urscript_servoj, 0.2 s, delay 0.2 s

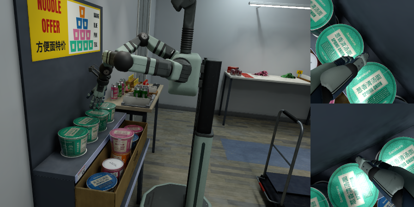R joints 120 -1 39 80 18 -31 84, 551 68 400, -6 83 -56, 27 -52 -81, 36, tips 58 74 73, 28 118 84, 5 127 88, -19 120 84. L joints 102 40 82 103 68 2 73, 539 115 407, 31 -75 -58, -8 -63 77, 36, tips 58 -74 73, 28 -118 83, 5 -127 88, -18 -117 87. Torso joints 790. Base. Camera 57 1338 773, 11 -95 -29, -99 -13 7
servoj([2.0961, -0.0154, 0.6746, 1.3975, 0.3111, -0.5324, 1.4586]) # right
rq_move(140) # right
set_thumb([0.058, 0.074, 0.073]) # right
set_index([0.028, 0.118, 0.084]) # right
set_middle([0.005, 0.127, 0.088]) # right
set_ring([-0.019, 0.120, 0.084]) # right
servoj([1.7723, 0.6951, 1.4269, 1.7912, 1.1862, 0.0265, 1.2787]) # left
rq_move(141) # left
set_thumb([0.058, -0.074, 0.073]) # left
set_index([0.028, -0.118, 0.083]) # left
set_middle([0.005, -0.127, 0.088]) # left
set_ring([-0.018, -0.117, 0.087]) # left
set_torso([0.790])
set_base([0.000, 0.000, 0.0000])

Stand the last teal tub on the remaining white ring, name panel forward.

servoj([2.0435, -0.0477, 0.5971, 1.2496, 0.1821, -0.6849, 1.1787]) # right
rq_move(139) # right
set_middle([0.005, 0.128, 0.088]) # right
servoj([1.8123, 0.6211, 1.3748, 1.8895, 1.2359, 0.1476, 1.7462]) # left
rq_move(140) # left
set_middle([0.005, -0.128, 0.087]) # left
set_ring([-0.019, -0.120, 0.084]) # left
set_base([0.000, 0.000, -0.0003])
